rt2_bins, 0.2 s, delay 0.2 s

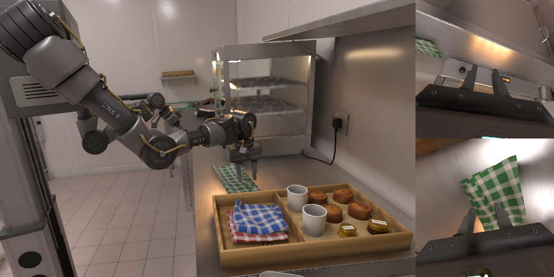R 611 -176 37, 5 -2 -100, -95 29 -6, 42. L 506 232 122, 59 -7 -81, 12 99 0, 33. Base. Camera 207 -911 456, 32 90 -30, 93 -36 -7

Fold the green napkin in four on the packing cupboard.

0 119 131 126 128 127 133 199 128 128 128 128 128 128 179 128 128 128
